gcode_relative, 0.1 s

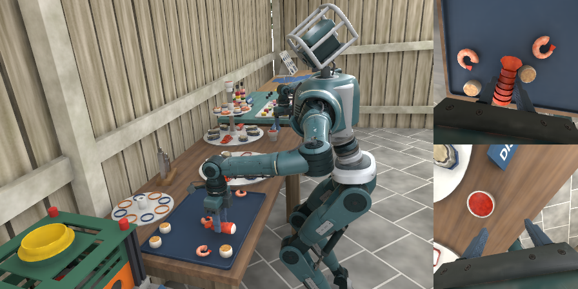R 275 -377 869, 1 2 -100, -70 -71 -2, 78. L 310 554 834, 1 0 -100, -4 -100 0, 37. Base. Camera -68 1366 1446, 38 -86 -35, -92 -37 -10

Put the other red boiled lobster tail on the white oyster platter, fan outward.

T2 G91 G1 X3.5 Y-22.0 Z5.0 A0.0 B-0.1 C-3.0 S34.1
